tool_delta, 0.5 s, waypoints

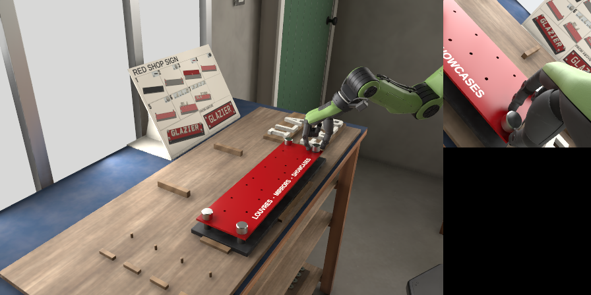R 281 511 1024, 0 100 0, -97 0 24, 14, tips 7 26 125, 23 65 126, 6 45 69, -10 42 62. Base. Camera 579, 0 45 89, 100 -1 0

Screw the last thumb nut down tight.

R500500500500500500486t504517499i500482496m500500499r500500500 B500500500
